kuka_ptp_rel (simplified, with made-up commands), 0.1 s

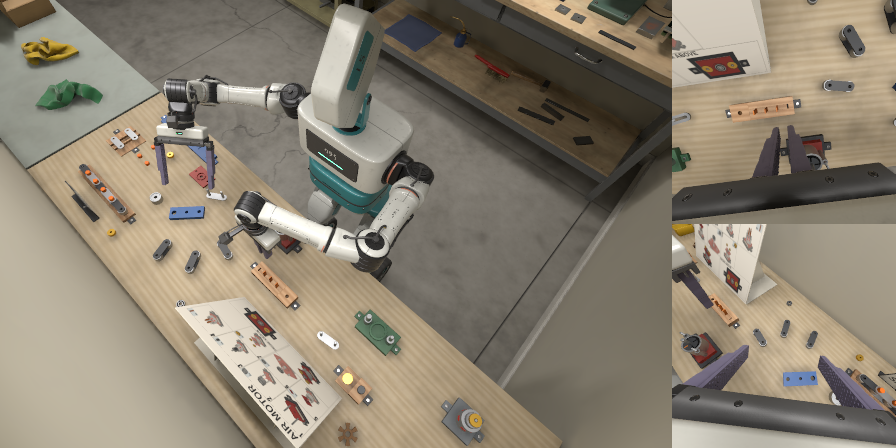R joints 72 63 -32 112 -88 97 10, 480 -272 223, 47 34 -82, 58 -81 0, 128. L joints 104 13 -85 81 -77 100 67, 466 23 133, -1 0 -100, -5 -100 0, 14. Torso joints 287. Base. Camera 700 456 1151, -38 -29 -88, -65 76 3

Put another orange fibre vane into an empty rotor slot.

L: PTP_REL {A1 -1.35, A2 0.06, A3 -0.88, A4 -1.20, A5 -1.25, A6 -1.18, A7 -1.58}
